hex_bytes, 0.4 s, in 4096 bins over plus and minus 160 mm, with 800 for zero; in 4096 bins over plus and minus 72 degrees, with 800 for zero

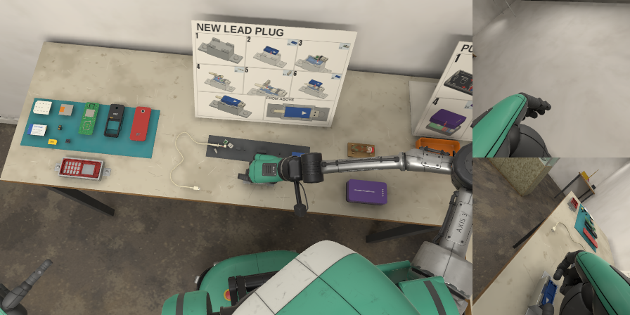R 74 992 260, -5 98 17, -100 -6 5, 23, tips 16 22 106, 16 75 108, 6 44 73, -10 40 65, -22 39 57. L -444 765 34, 35 -6 94, 89 35 -30, 96, tips 15 12 123, 21 -106 124, 4 -106 125, -13 -107 122, -28 -104 102. Camera 1012, 1 95 31, 100 -1 0

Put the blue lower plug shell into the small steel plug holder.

7F68017B180281A802B2C80A7DD8058027F37FE80080080080180180C8008008008007FF7FE800800800000800800800800800800800800800800800800800800800
